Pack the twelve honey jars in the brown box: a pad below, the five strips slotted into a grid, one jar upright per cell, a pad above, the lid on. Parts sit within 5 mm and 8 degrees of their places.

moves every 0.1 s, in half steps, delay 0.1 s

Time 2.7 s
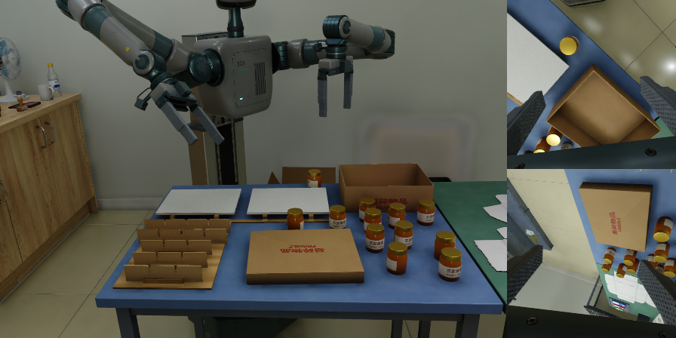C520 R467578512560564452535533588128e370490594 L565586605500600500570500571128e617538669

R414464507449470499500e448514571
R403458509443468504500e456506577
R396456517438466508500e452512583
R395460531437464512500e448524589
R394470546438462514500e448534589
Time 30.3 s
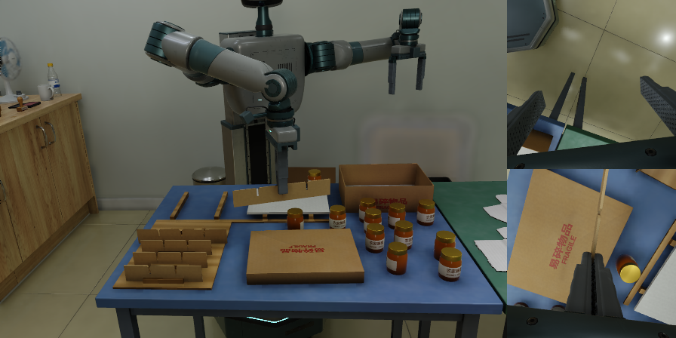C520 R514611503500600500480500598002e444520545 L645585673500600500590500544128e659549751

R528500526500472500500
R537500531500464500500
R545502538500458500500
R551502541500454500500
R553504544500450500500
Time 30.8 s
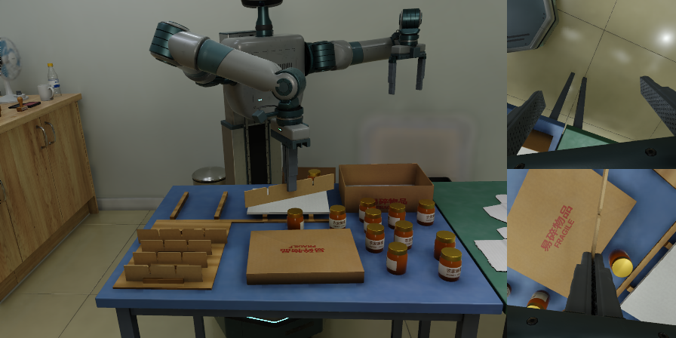C520 R522612508499600500458500591002e448520544 L645585673500600500590500544128e659549751

R555502545502448499500
R556502547500448497500
R555502545500448497500
R555504545499448498500
R555504545500448500500
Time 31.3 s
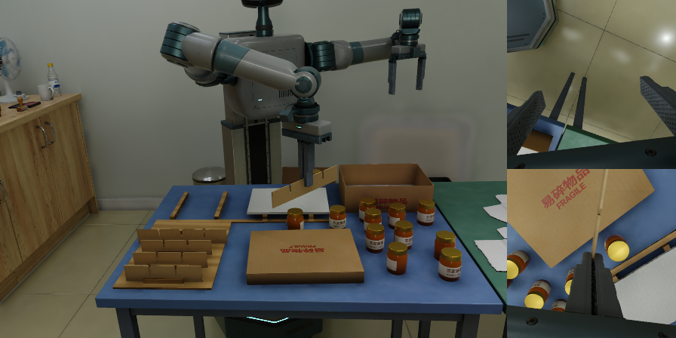C520 R533613517500600500428500570002e455521543 L645585673500600500590500544128e659549751

R555504545500448500500
R555504545500448500500
R555502545502448499500
R555504545500448500500e552504503
R555502545502450499500
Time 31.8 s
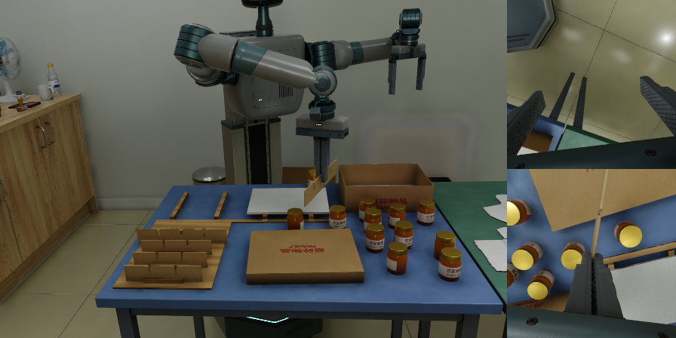C520 R544614526500600500408500540002e464522543 L645585673500600500590500544128e659549751

R556502547500450500500
R556502547500448500500
R555504545499448498500
R555504545500448497500
R555502545500448497500
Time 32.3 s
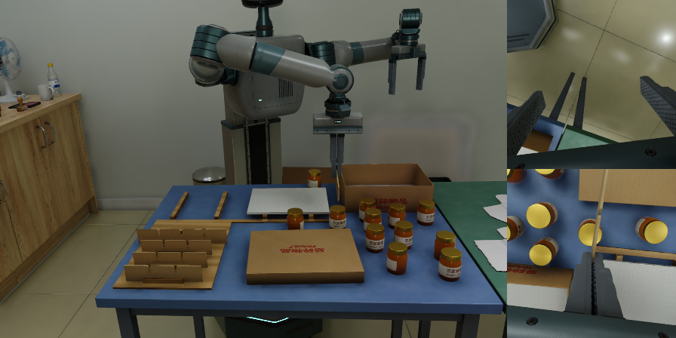C520 R556615535500600500400500506002e474523544 L645585673500600500590500544128e659549751

R555502545502448499500
R555504545500448500500
R555504545500448500500
R555504545500448500500
R555502545500448500500
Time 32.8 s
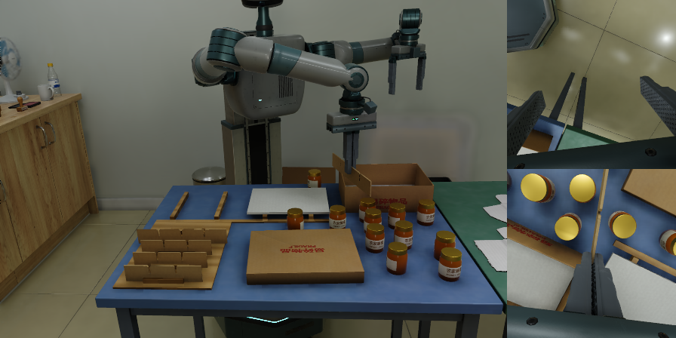C520 R567616544500600500405500470002e485526546 L645585673500600500590500544128e659549751

R555502545499448498500
R555502545499450498500
R555502545499450498500
R556502547500448500500
R556502547500448500500
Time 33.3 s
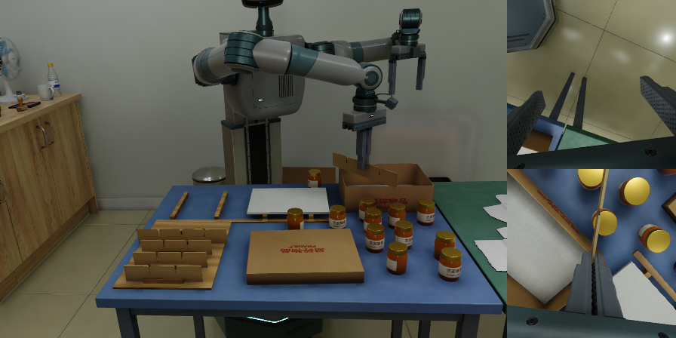C520 R578616553500600500421500439002e496529549 L645585673500600500590500544128e659549751

R555504545500448500500
R555504545502448499500e560512525
R555504545500448497500e562512526
R555506545500448497500
R553510544499450498500
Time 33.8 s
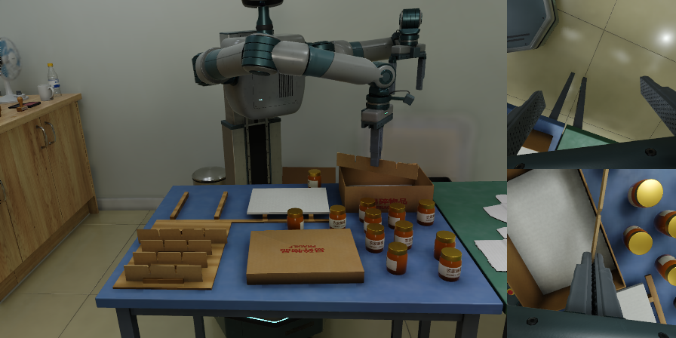C520 R590618561500600500447500415002e507531554 L645585673500600500590500544128e659549751

R550516544500452500500
R540526534500462500500
R526530525500474500500
R513524512499486498500
hold
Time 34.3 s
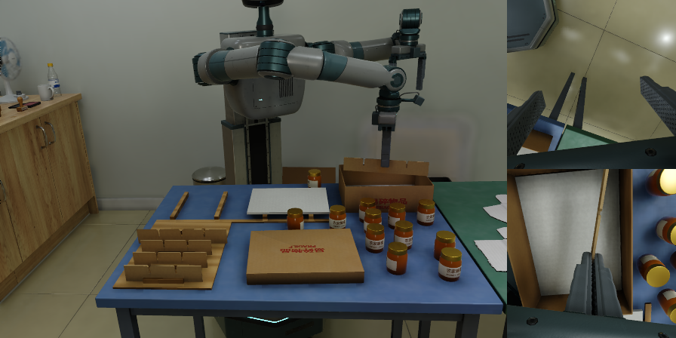C520 R598622568500600500470500405002e515536558 L645585673500600500590500544128e659549750

hold
hold
hold
R498514501
R497532500500498500500
R497558500500486500500
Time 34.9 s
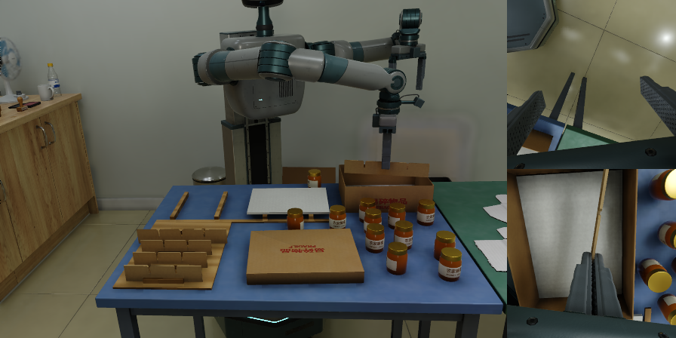C520 R598624568500600500471500404002e516537558 L645585673500600500590500544128e659549750

R497574500500472500500
R498584501500466500500
R498584501499466498500
R497572500
R497556500499488498500
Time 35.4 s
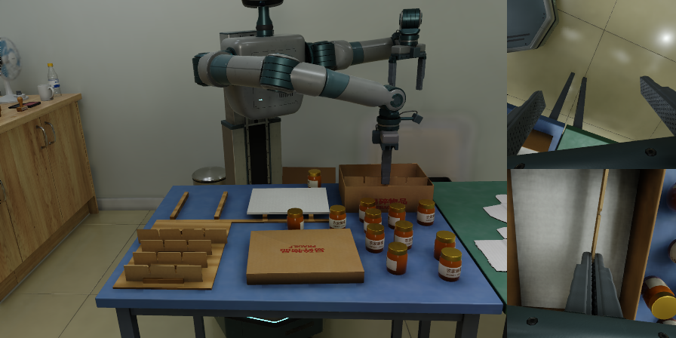C520 R598639568500600500488500401002e517548558 L645585673500600500590500544128e659549750

R497534500
R497516503500498500500
hold
R498502501
hold
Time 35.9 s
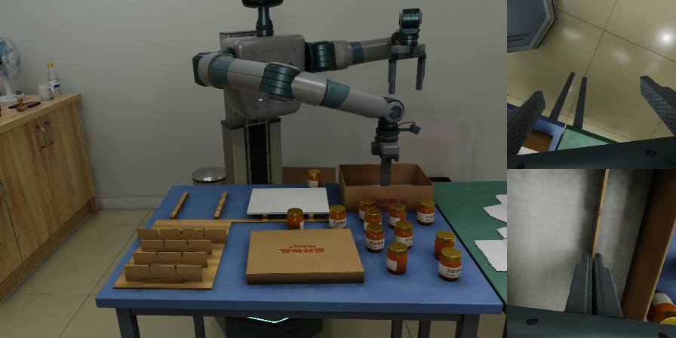C520 R598645568500600499491499400002e518550558 L645585673500600500590500544128e659549750

hold
R498498501
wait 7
R497498500500500500512
hold
hold
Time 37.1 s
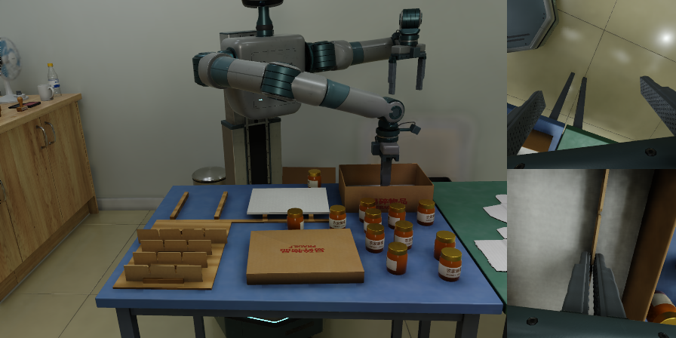C520 R598645568500600499491499400014e518550558 L645585673500600500590500544128e659549750

hold
R497494503
R497482503
R497462503
R498426501
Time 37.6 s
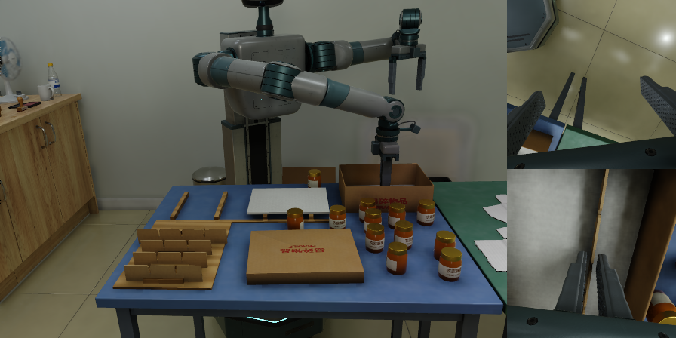C520 R598643568500600499492499400014e517549558 L645585673500600500590500544128e659549750

R494394500
R480374496
R458374488
R422402477
R392434466
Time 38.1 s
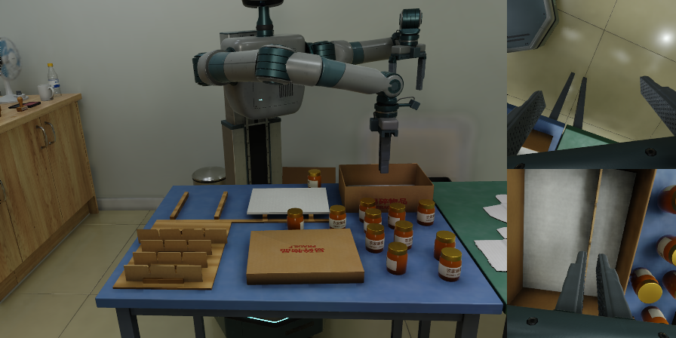C520 R593621566500600499492499400014e510535555 L645585673500600500590500544128e659549750

R370468458
R360486456
R356496455e371484457
R356500455
R356502455
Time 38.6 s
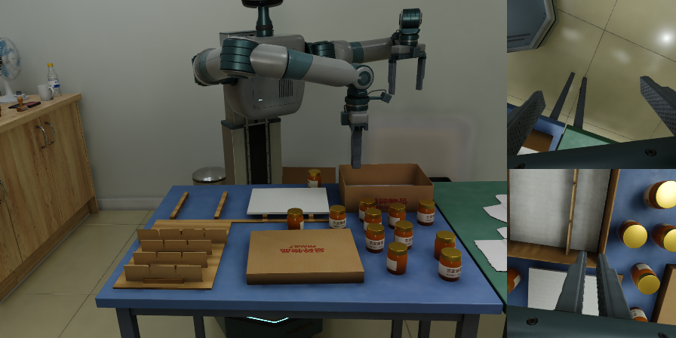C520 R567618557501600499491499400014e485530545 L645585673500600500590500544128e659549751

R356502455501500502503
R356502455
R356502455e363498491
R356502455
R357502456
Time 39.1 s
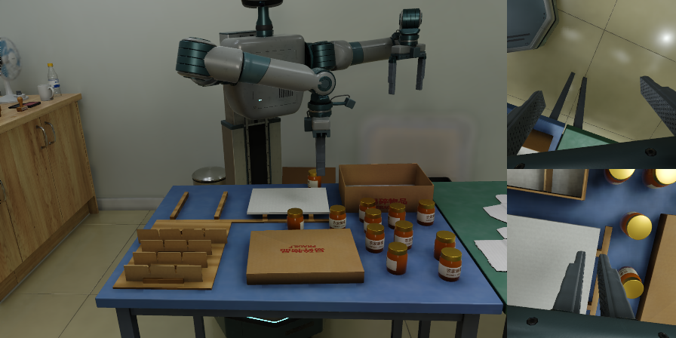C520 R539618548501600500492500400017e456530541 L645585673500600500590500544128e659549751

R357500456
R356500455
R356502455e366510525
R356502455e367510532
R356502455e372510538
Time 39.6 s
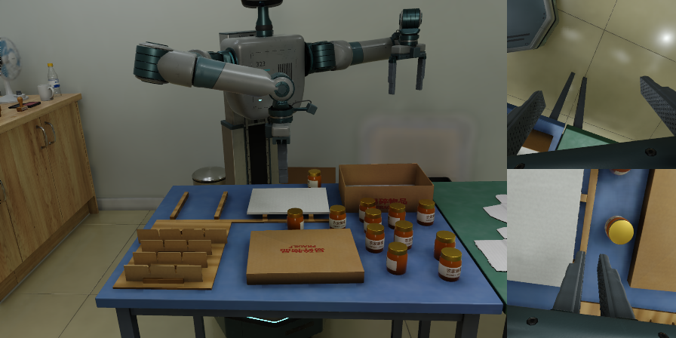C520 R511619538500600500492500400017e428532545 L645585673500600500590500544128e659549751

R356502455e375514544
R356502455e381514549
R356502455
R356502455
R356502455
